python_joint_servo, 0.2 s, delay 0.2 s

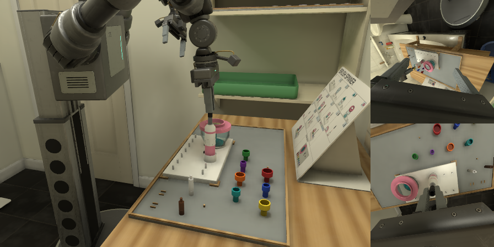R joints 125 38 -120 123 -70 13 7, 466 -274 196, 9 -3 -100, -28 -96 0, 15. L joints 160 -17 146 140 71 34 157, 338 137 331, -5 -60 -80, 51 67 -53, 110. Torso joints 690. Base. Camera 420 -1072 440, -3 94 -35, 100 3 -2
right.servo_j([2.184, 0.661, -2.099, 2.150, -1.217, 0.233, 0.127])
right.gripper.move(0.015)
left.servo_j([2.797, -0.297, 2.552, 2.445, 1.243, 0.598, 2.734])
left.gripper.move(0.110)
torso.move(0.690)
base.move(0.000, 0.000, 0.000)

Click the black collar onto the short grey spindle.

right.servo_j([2.193, 0.665, -2.094, 2.152, -1.224, 0.251, 0.124])
right.gripper.move(0.008)
left.servo_j([2.801, -0.297, 2.552, 2.443, 1.245, 0.602, 2.738])
torso.move(0.689)
